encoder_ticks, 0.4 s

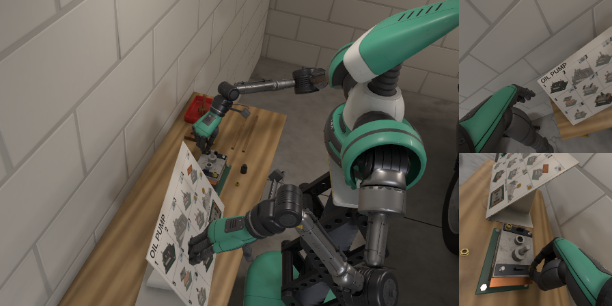R joints 29 44 -37 103 62 -62 -19, 468 -147 85, -1 0 -100, 61 79 0, 0, tips 13 39 123, 16 56 124, 7 44 66, -10 41 58, -21 40 54. L joints 2 57 41 118 66 -101 4, 372 465 342, 0 0 -100, -100 0 0, 96, tips 15 12 123, 21 -106 124, 4 -106 125, -13 -107 122, -28 -104 102. Torso joints 370. Base. Camera 390 1023 1132, 0 -74 -67, -99 -9 11
2373,2550,1622,3219,2757,1340,1837,0,13,39,123,16,56,124,7,44,66,-10,41,58,-21,40,54,2067,2692,2515,3387,2801,896,2092,96,15,12,123,21,-106,124,4,-106,125,-13,-107,122,-28,-104,102,370,0,0,2048

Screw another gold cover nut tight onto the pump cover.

2270,2412,1647,3334,2186,1135,2554,0,17,55,117,19,42,118,7,44,64,-10,42,57,-21,41,51,2068,2693,2513,3385,2801,898,2092,96,15,12,123,21,-106,124,4,-106,125,-13,-107,122,-28,-104,102,370,0,0,2048
